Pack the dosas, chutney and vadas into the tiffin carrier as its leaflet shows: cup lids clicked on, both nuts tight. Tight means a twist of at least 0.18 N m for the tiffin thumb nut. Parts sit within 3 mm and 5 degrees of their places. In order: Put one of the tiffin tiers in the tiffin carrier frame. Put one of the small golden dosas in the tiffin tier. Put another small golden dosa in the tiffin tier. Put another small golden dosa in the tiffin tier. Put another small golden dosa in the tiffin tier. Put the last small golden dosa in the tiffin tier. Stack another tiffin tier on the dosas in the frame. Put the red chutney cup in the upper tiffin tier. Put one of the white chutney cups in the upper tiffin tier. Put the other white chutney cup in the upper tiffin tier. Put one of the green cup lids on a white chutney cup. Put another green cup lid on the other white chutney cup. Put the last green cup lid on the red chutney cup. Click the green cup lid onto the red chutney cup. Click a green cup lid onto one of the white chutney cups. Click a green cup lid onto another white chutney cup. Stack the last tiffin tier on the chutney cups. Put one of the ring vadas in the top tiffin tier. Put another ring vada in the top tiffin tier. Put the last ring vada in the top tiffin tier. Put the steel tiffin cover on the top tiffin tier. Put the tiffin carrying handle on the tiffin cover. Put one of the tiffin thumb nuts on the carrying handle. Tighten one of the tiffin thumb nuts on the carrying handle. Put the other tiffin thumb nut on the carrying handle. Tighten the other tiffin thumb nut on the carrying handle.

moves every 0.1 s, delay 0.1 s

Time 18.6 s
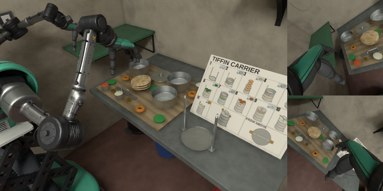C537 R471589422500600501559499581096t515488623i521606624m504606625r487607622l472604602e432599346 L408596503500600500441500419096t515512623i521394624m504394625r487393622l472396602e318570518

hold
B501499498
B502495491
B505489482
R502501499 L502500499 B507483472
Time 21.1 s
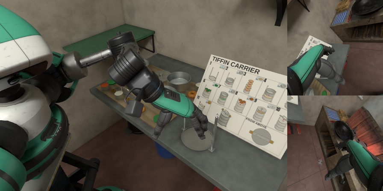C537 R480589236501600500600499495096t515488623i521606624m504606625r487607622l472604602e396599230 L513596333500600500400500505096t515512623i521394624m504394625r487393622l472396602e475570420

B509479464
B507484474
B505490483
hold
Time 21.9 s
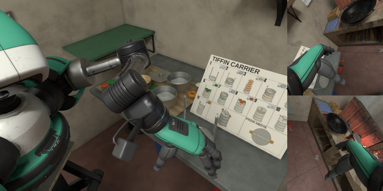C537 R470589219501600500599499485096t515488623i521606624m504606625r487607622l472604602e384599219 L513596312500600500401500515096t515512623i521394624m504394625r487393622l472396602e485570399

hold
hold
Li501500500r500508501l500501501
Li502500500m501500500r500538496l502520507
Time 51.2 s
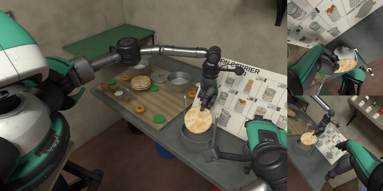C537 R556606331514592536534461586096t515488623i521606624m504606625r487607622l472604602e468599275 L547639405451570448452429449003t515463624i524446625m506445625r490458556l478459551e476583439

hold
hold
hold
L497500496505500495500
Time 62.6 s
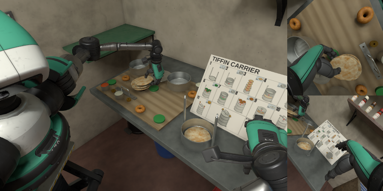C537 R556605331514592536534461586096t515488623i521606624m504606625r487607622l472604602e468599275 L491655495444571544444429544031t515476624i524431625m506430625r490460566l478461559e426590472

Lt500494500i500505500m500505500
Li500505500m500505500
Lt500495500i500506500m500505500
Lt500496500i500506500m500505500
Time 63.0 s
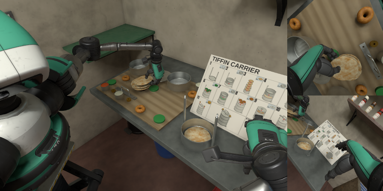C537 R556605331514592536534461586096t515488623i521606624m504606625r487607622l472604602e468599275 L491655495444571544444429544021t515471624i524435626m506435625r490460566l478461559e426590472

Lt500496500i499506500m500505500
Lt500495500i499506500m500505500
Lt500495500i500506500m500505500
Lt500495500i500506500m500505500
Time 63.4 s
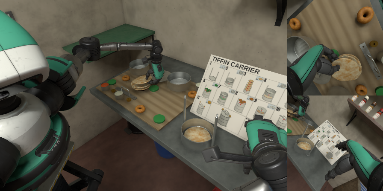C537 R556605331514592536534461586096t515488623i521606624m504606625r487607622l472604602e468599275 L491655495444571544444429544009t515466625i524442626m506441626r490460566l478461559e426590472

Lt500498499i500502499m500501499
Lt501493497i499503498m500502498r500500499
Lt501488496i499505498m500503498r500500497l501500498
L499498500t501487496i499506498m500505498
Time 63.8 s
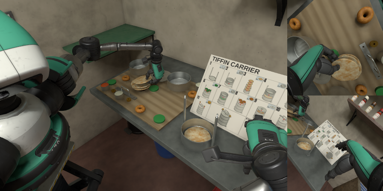C537 R556605331514592536534461586096t515488623i521606624m504606625r487607622l472604602e468599275 L491655495444571544444429544007t515465624i524444625m506443625r490460565l479461559e426590472

L498491501r500500497l501499497
L496484503i498506498r500500497
L493477505i498506498m499505498l501500498
L490475508r500500497l500500498
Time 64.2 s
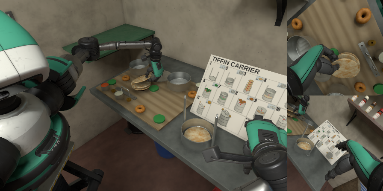C537 R556606331514592536534461586096t515488623i521606624m504606625r487607622l472604602e468599275 L490651496444571544444429544003t515463624i524446625m507444625r490460562l479460556e425590472

L489477508
L491483507r500499497l500500498
L495490504
Lm500503499r500499498l500499498
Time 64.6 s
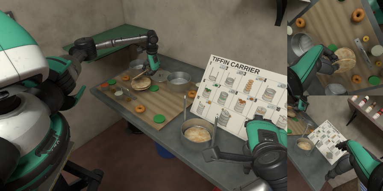C537 R556605331514592536534461586096t515488623i521606624m504606625r487607622l472604602e468599275 L486643499445571543444430544002t515463624i523446625m506445624r490459559l479460554e421590473

hold
hold
Lt502489496r500499499l500499499
L499499500
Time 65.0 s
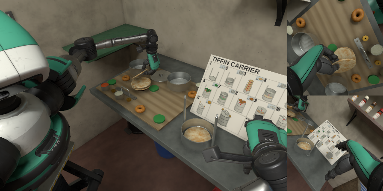C537 R556606331514592536534461586096t515488623i521606624m504606625r487607622l472604602e468599275 L486642499444571543444429544002t515463624i523446625m506445624r490459557l478459552e421590473

L500492499500499500500
L502483497500498500500r499499499
L508479490500492500500
L514479482500486500500
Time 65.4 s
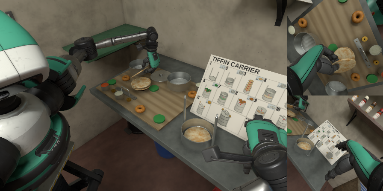C537 R556605331514592536534461586096t515488623i521606624m504606625r487607622l472604602e468599275 L486638498444571542443430542002t515463624i523446625m506445624r490458556l478458551e421590473

L518482476500482500500
L520484475500481500500
L519485475500481500500
L519484476501481500500
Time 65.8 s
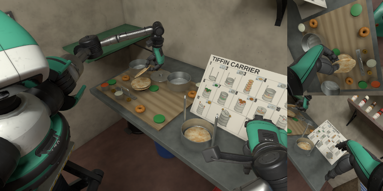C537 R556606331514592536534461586096t515488623i521606624m504606625r487607622l472604602e468599275 L494631489435571527434430527002t515463624i523446625m506445624r490457556l478458551e428588472

L518484476500481500500
L518485475500481500500
L518485475500481500500
L518485475500481500500e517492495
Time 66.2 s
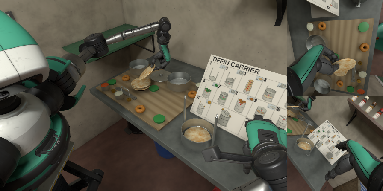C537 R556605331514592536534461586096t515488623i521606624m504606625r487607622l472604602e468599275 L501625478430571508429430508002t515463624i523446625m506445624r490457556l478458551e436586470

L517484476500481500500e516491494
L517484476500481500500e515491494
L517485476500481500500e515493494
L518485475500481500500e515493493
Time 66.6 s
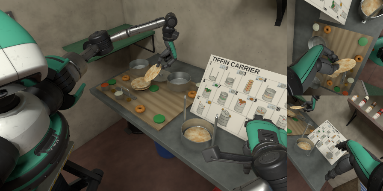C537 R556605331514592536534461586096t515488623i521606624m504606625r487607622l472604602e468599275 L508618467430571489430430489002t515463624i523446625m506445624r490457556l478458551e442582467

L517485475500481500500e515493492
L517485475500481500500e513492492
Re499500500 L516485476500481500500e513492492
L516484475500481500500e513491490
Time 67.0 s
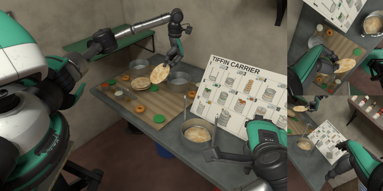C537 R556605331514592536534461586096t515488623i521606624m504606625r487607622l472604602e468599275 L516612456436571471435429471002t515463624i523446625m506445624r490457556l478458551e448580464

L517485474500481500500
L519485472500481500500
L522485466500483500500
L524488460500485500500
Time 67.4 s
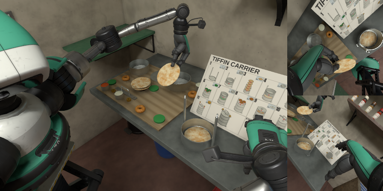C537 R556605331514592536534461586096t515488623i521606624m504606625r487607622l472604602e468599275 L524606445446571455446429455002t515463624i523446625m506445624r490457556l478458551e454576461

L526492455500490500500
L527496453500495500500
L527499451
L527500451
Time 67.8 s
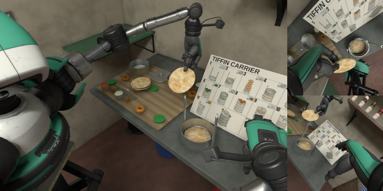C537 R556605331514592536534461586096t515488623i521606624m504606625r487607622l472604602e468599275 L535604426451571449452429448002t515463624i523446625m506445624r490457556l478458551e464573452

L526502452e525494465
L525506455e523495466
L517523468
L509543483500499499500
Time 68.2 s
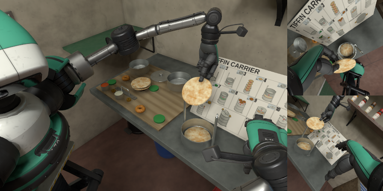C537 R556605331514592536533461586096t515488623i521606624m504606625r487607622l472604602e468599275 L546606407451571449452429448002t515462624i523446625m506445624r490457556l478458551e475571438

L504552495
L500554500
L499552501
L499547501e499515505
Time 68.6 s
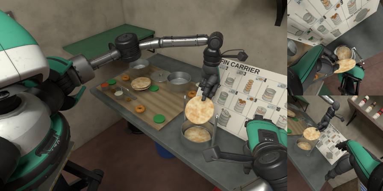C537 R556605331514592536534461586096t515488623i521606624m504606625r487607622l472604602e468599275 L547627405452571448452429448002t515462624i523446625m506445624r490457556l478458551e476579438

L500535500500500500500t501489497
L499523500
L499511500
hold
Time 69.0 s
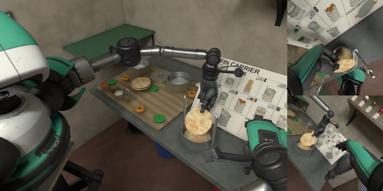C537 R556606331514592536534461586096t515488623i521606624m504606625r487607622l472604602e468599275 L547640405452571448452429448002t515462624i523446625m506445625r490457556l478458551e476584439

hold
hold
L498502495501500498500
L496508491503500497500
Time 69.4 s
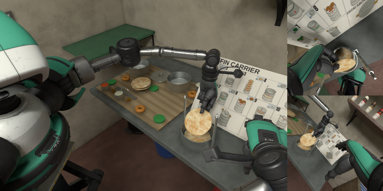C537 R556605331514592536534461586096t515488623i521606624m504606625r487607622l472604602e468599275 L547640405452571448452430448002t515462624i523446625m506445625r490457556l478458551e476584439

L496517493
L497524497
L499524500
L500519501
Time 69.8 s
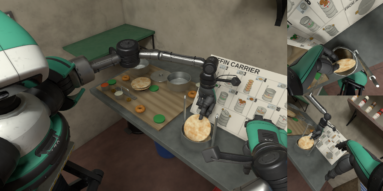C537 R556605331514592536534461586096t515488623i521606624m504606625r487607622l472604602e468599275 L546648402454573450450432446002t515462624i523446625m506445625r490457556l478458551e475586441

L501512502
L502509502t501492497i500504498m500502499
Lt500497499i500501500m500501500
Lt500501500i500499500m500499500
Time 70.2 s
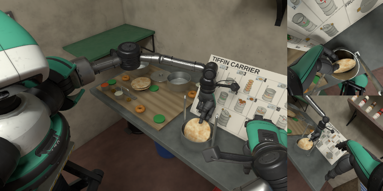C537 R556605331514592536534461586096t515488623i521606624m504606625r487607622l472604602e468599275 L547653403454573450450432446003t515463624i524446625m506445625r490457556l478458551e476589440

Lt500501500i499499500m500499500
Lt500502500i499498500m500498500
Lt500502500i500498500m500498500
Lt500505500i500493500m500494500r500501501l500501501
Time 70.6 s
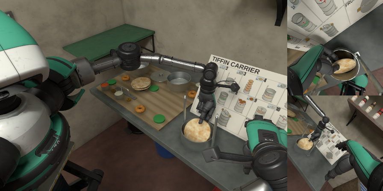C537 R556605331514592536534461586096t515488623i521606624m504606625r487607622l472604602e468599275 L547654403454573450450432446007t515465624i523444625m506443625r490457556l478458551e476589440

Lr501503503l500502504
Li500495500r500502506l500501503
Ll501502503
L500500501r500500503l501501504
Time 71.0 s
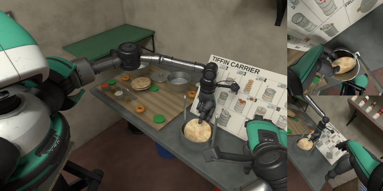C537 R556606331514592536534461586096t515488623i521606624m504606625r487607622l472604602e468599275 L547653403454573450450432446018t514469624i523437625m506437625r490460560l478460555e476589440

L503500504r500500502
L507500507499500501500r500500502l500499503
L509499509r500500502l500500502
L509497510499500501500r500500502
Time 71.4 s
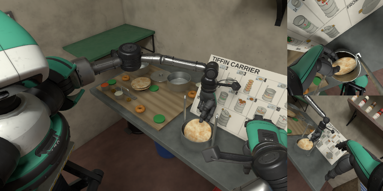C537 R556605331514592536534461586096t515488623i521606624m504606625r487607622l472604602e468599275 L549654405453572450451431447018t515470624i523437625m506437625r490460564l478461559e476589439

L507489508499500501500r500500502
L505482504499500501500
L503481502499500500500
L501486501
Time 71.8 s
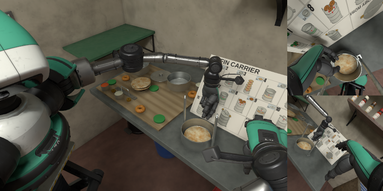C537 R556606331514592536534461586096t515488623i521606624m504606625r487607622l472604602e468599275 L551649408452571449452430448018t515470624i523437625m506437625r490460566l478461559e478589435

L500493501
L500497501
hold
hold
L500491500e501493499
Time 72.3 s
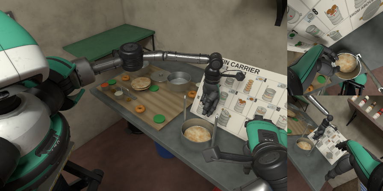C537 R556606331514592536534461586096t515488623i521606624m504606625r487607622l472604602e468599275 L552646408452571448451430448018t515470624i523437625m506437625r490460566l478461559e478588435

L500479500
L500464500
L499453500
L498446502500501500500
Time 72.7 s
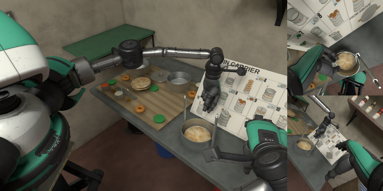C537 R556606331514592536534461586096t515488623i521606624m504606625r487607622l472604602e468599275 L552639408452571448451430448018t515470624i523437625m506437625r490460566l478461560e478584435

L495447506500503499500t500503500i500497500m500497500
L485462519500509497500t500508500i500492500m500491500e486484519
L475480533499515495500t501513500i500488500m500487500e475491536
L469493542498518494500
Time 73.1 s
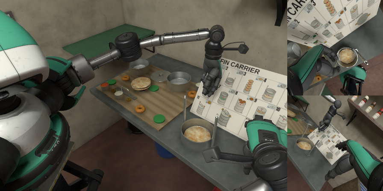C537 R556606331514592536534461586096t515488623i521606624m504606625r487607622l472604602e468599275 L549619411451572451447431451025t514473624i523433625m506433625r490460566l478461560e476577438

L468499543499518493500t500506500
L468501542499519493500
L469502541499519493500
L469505541499519493500
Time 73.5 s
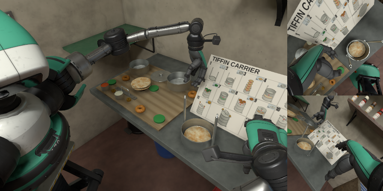C537 R556605331514592536534461586096t515488623i521606624m504606625r487607622l472604602e468599275 L536618429448577463430437467044t515483624i523424625m506424625r490460566l478461560e461578455

L469508541499518493500
L468511541499518493500
L469513540499519493500
L469514540499519493500
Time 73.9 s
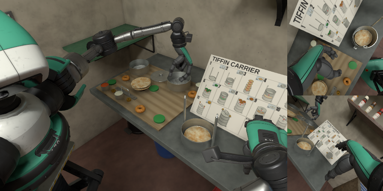C537 R556605331514592536534461586096t515488623i521606624m504606625r487607622l472604602e468599275 L523621446449582476417445488045t515483624i523424625m506423625r490460566l478461560e445583466

L469515540499519493500
L469515540499518493500
L469515540499518493500
L469515541499518493500e467510505
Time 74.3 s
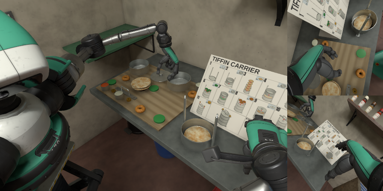C537 R556605331514592536534461586096t515488623i521606624m504606625r487607622l472604602e468599275 L510627463453587489412454512045t515483624i523424625m506423625r490460566l478461560e430587472

Re500502499 L469515541499519493500e469512503
L469515540499519493500
L469514540499519492500
L468515541500518493500
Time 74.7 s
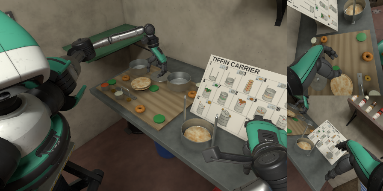C537 R556605331514592536534461586096t515488623i521606624m504606625r487607622l472604602e468600275 L498634480461592499414464535045t515483624i523424625m506423625r490460566l478461560e417591473

L468515541500519493500
Re499500500 L468515541500519493500e485508499
L468515541499519493500
L468515541499518493500
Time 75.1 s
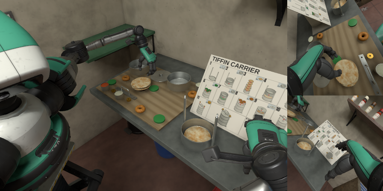C537 R556605331514592536534461586096t515488623i521606624m504606625r487607622l472604602e468600275 L485640497472596508423472557045t515483624i523424625m506423625r490460566l478461560e408594473

L468515541499519493500
L469515540500518493500
L472514537500517493500
L478510528500513495500
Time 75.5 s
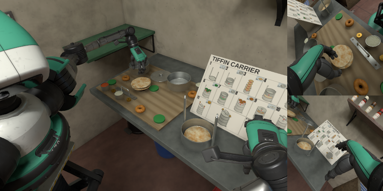C537 R556605331514592536534461586096t515488623i521606624m504606625r487607622l472604602e468600275 L473647514484598512437481576045t515483624i523424625m506423625r490460566l478461560e408595473

L486506519500509497500
L493503509501505499500
L498501503
hold
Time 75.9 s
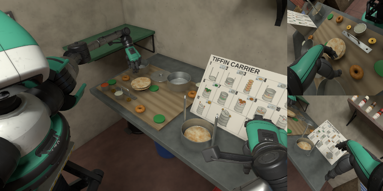C537 R556605331514592536534461586096t515488623i521606624m504606625r487607622l472604602e468600275 L466650522492599513447485584045t515483624i523424625m506423625r490460566l478461560e412594473

L500499500500500500500
hold
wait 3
L500507501
L501515502
